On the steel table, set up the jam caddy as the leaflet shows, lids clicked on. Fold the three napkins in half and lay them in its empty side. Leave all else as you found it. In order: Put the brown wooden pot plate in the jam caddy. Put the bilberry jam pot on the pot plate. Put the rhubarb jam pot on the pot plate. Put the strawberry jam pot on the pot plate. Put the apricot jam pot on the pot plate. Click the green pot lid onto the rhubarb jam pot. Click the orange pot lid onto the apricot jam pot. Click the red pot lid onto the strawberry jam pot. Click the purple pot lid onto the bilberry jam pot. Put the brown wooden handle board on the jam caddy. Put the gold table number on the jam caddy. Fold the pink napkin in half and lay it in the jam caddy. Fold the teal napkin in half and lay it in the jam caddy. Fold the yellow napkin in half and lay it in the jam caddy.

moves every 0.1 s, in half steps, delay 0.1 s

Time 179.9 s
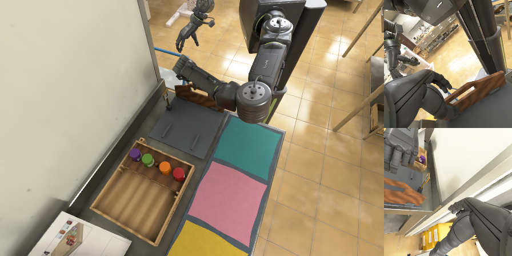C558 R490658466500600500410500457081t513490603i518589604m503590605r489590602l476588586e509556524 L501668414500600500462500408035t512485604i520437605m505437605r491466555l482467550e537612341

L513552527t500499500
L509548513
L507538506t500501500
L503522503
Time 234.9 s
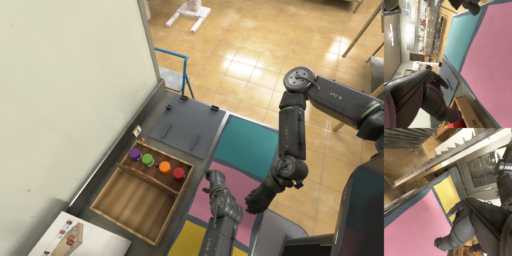C558 R546687287462591518457500410034t513507605i513572605m505536563r492533556l482533550e590628370 L509685305448582525457500410034t513493605i513429605m505463563r492466556l482467550e500631204

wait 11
R505508497 L505508497
R507518496t500499500 L509520496i500501500
R510530493t500505500i500494500m500500499r500500499 L514534496i500501500
R513538491t500501500i500499500m499500500r500501500 L516544494502500501500
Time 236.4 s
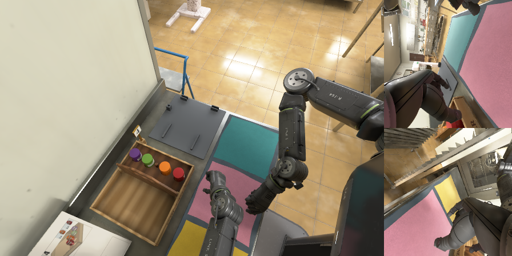C558 R547690286462591518457500410034t513507605i513571605m505536562r492533556l482533550e590631370 L510688304448582525457500410034t513493605i513429605m505463563r492466556l482467550e500633204

R515546490t500507500i500492500m500500499r500500499l500500499 L519554493t500499500
R518552489499500502500t500499500i500502500m500500501r500500501l501500500 L521560492502500499500
R518556489r500499500l501500500 L521562492
R517556490r500500501 L521562492
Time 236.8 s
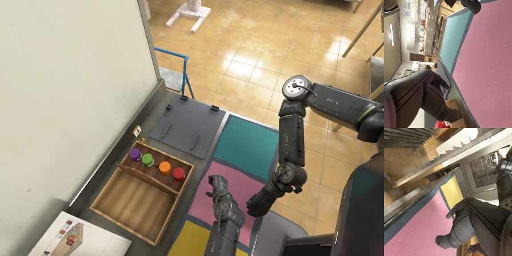C558 R549698285462591518457500410030t513510605i513569605m505536563r492533556l483533550e592638368 L512698303449582525457501410034t513493605i513429605m505463563r492466556l482467550e503641203

R513552491r500501500 L516556494
R508546494 L509548496
R505536497 L503538497
R502526499m500500499e501508496 L502526499
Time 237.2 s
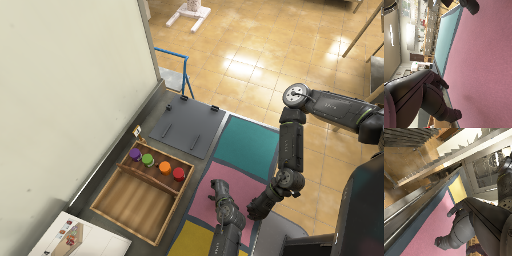C558 R550706284462591518457499410032t513509605i513570605m505536563r492534556l483533550e594643366 L514706302449582525457501410033t513493605i513429605m505463563r492466556l482467550e506645203

R502516499 L502516499
hold
hold
hold
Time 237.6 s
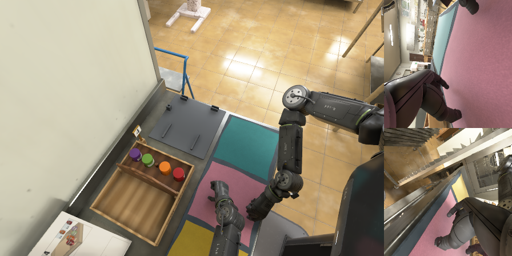C558 R550709284462591518457499410032t513508605i513570605m505536562r492534556l483533550e594645366 L514709302449582526457501410033t513493605i513429605m505463563r492466556l482467550e507647203

hold
hold
hold
R501498498
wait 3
R502502501 L502502499
R502504501 L502504499
R502508501 L502506501
L502506501
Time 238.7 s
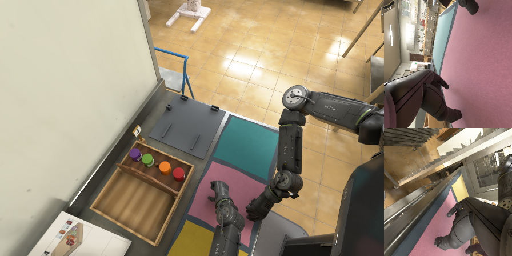C558 R550709284461591518457499410032t513508605i513570605m505536562r492534556l483533550e594645366 L514709302449582526457501410033t513493605i513429605m505463563r492466556l482467550e507648203

R502504499
R502502499
hold
Lt501499500
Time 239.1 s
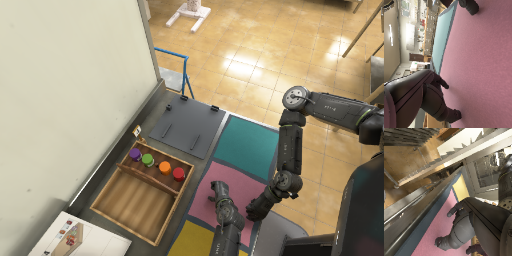C558 R551710284462591518457500410033t512508605i513570605m505536562r492534556l483533550e595645365 L515710302448582525457501410033t511492605i513429605m505463563r492466556l482467550e507648203

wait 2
R500502500 L501502498
Rt501502500i500498500 Lt501497500i500502500
Rt501508500i500492500r500500499 Li500504500m500500499r500500499
Rt502516498i501484498m500500497r500500497l500500498 L500502500t502490499i501511499m500500498r500500498l500500498
Rt502523496i502478496 Lt502481498i502518498m500500497r500500497
Rt502522495i502480495l500500498 Lt503476496i503521496l501500498
Rt502512498i501490498m500500497r500500498l500500498 Lt503483497i502515497m500500497r500500498l501500498
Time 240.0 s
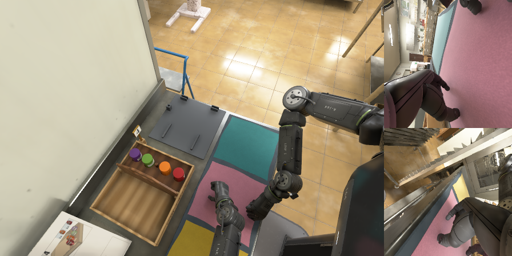C558 R550710284462591518457500410008t512524603i514552603m505536559r492534553l482533548e595645365 L514710302449582526457501410017t512482604i513440605m505463560r492466554l482467549e507648203

Rt500484503i498517503m500500502r500500502l500500502 Lt501496499i500504499r500500498
Ri498520504m500499503r500500502l500500501 Lt500506502i499495502m500500497r500500498l500500498
Rt499480503i498518503m500500504 Lt499510502i499492502r500500498l500500498
Rt501486501i500511501r500500501l500500501 Lt500510502i499491502m500500497r500500498
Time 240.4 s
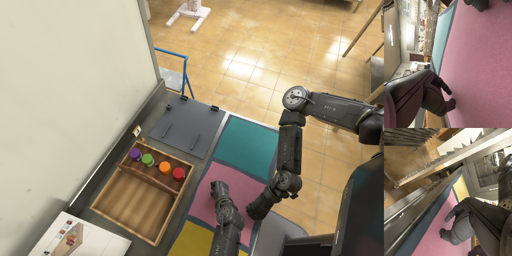C558 R550710283461591518457499410018t512518604i513562605m505536561r492534554l482533549e595645365 L514710302449582526457501410005t513473602i514448603m505463557r492466551l483467546e507648203

Rt501489500i500507500 Lt500509501i499491501r500499498l500499499
R502500501t502492500 L502500501m501500500r500499499
Lm500500502r500499501l500499501
Rt502497500i500501500
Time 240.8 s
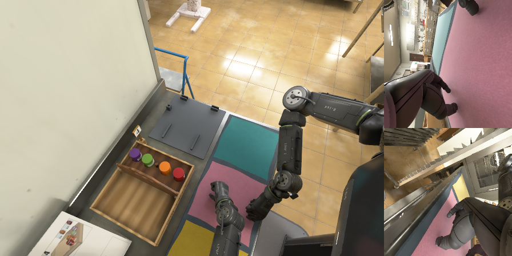C558 R550710284461591518457499410033t511508605i512570605m505536562r492534555l482533550e594645365 L514710302449582526457501410016t512481603i513440604m505463555r492466550l482466545e507648203

Rt502499500i500497500 Lt501503501
Rt502500500i500496500
Rt503501500 Lt501503501i500498501m500500501
Rt503502500 Lr500500501
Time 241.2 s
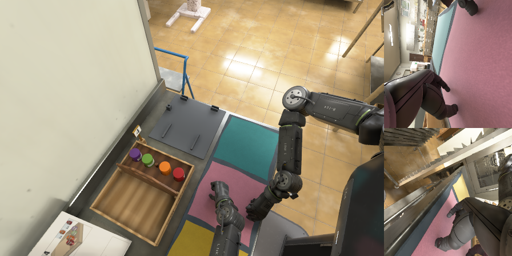C558 R550710284461591518457499410032t512508604i512568605m505536562r492534555l482533550e595645365 L515710302449582526457501410018t512482604i513438605m505463557r492465551l482466546e507648203

R502498501498500501500t503503500 L501496498502500499500m500500502l500500501
R501496502t503497500i500505500 L499494498t501504500i500497500m500500503r500501503l500501502
Rt503496500 Lt501510500i500491500m500500504l500501503
L500494500502500501500t500510500i500490500r500501503
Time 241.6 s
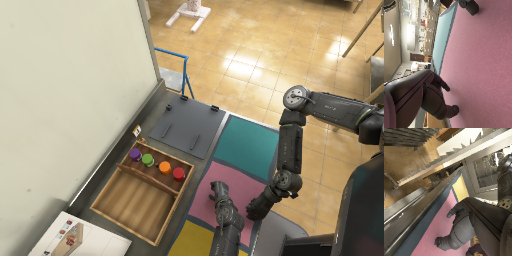C558 R550710284461591517457498410034t514507604i512571605m505536562r492534555l482533550e595645366 L514709302449582526457502410025t513486604i513435605m505463560r492466553l482467548e507648203

Rt501497500 Li500493500m500500502
Rt499499500 Ll500500501
Rt498501500
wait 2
R502500499 L502500499
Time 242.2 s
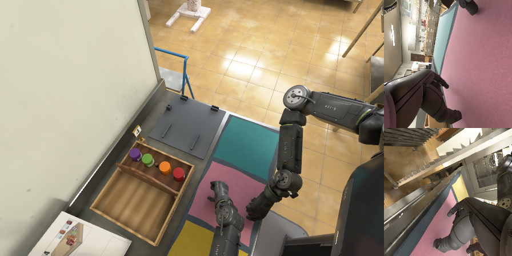C558 R550710284461591517457498410036t513506604i512572605m505536562r492534555l482533550e595645366 L514709302449582527457503410036t512494604i513428605m505463562r492467555l482467550e507648202

R502504499 L502506499
R502506499 L502510499
hold
hold
L500504500
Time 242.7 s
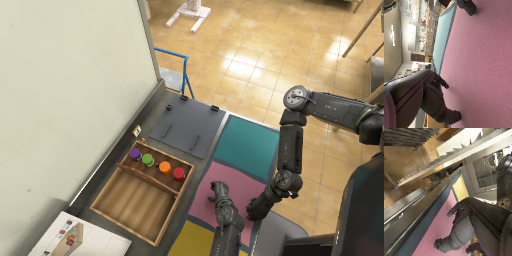C558 R551710284461590517457498410036t511505604i512572605m505536562r492534555l482533550e595645366 L515710302449582527457503410036t511494604i513428605m505463562r492467555l482467550e508649203

Rt502501500 Lt503500501
hold
Ri500499500 Lt503498501
Rt501506500i500495500 Lt503495500i500505500
Lt502496500
Ri500495500 Li500505500
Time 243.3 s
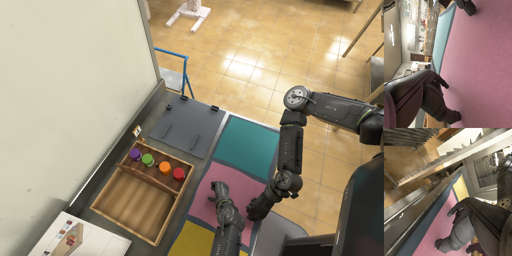C558 R551710284461590517457499410035t511506604i512571605m505536562r492534555l482533550e595645366 L515710302449582526457502410035t510494605i513429605m505463562r492467555l482467550e508649203

Ri500495500 Lt502496500i500505500
Lt502495500i500505500
Rt502506500i501495500 Li500505500
Ri501495500 Li500505500
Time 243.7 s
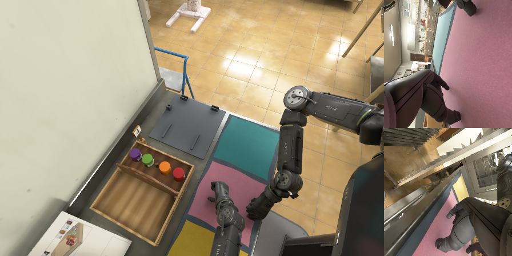C558 R551710284461590517457499410031t511507604i512566605m505536562r492534555l482533550e595645366 L515710302449582526457502410032t510494604i512434605m505463562r492467555l482467550e508649203

Rt502506500i501495500 Lt502494500i500506500
Ri500495500
R502504501t501506501i500495500 Li500506500
Ri500494500 Li501507500
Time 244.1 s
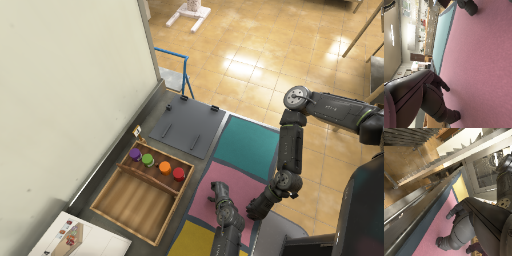C558 R551710284461590517457498410027t511510604i512563606m505536562r492534555l482533550e595645366 L515710302449582527457503410029t510492604i512437606m505464562r492467555l482467550e508649203

Ri501494500 Lt503494501i501507500
Rt502506500i501494500 Li501508499
Ri501493500 Lt502494500i501509499
Ri501492499 Li501508500
